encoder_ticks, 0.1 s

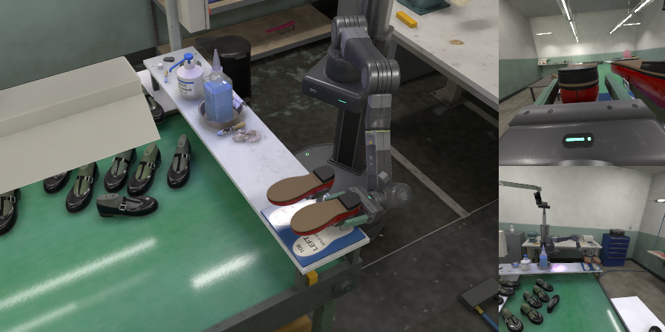R joints -38 85 53 -117 83 142, 765 340 99, 87 -44 21, -45 -89 1, 88. Torso joints 497. Base. Camera 1737 716 1243, -59 -42 -69, -57 82 -1
1615,3012,2656,715,2994,3664,88,497,0,0,2048

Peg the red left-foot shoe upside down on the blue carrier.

1612,3010,2661,717,2998,3665,88,497,0,0,2048
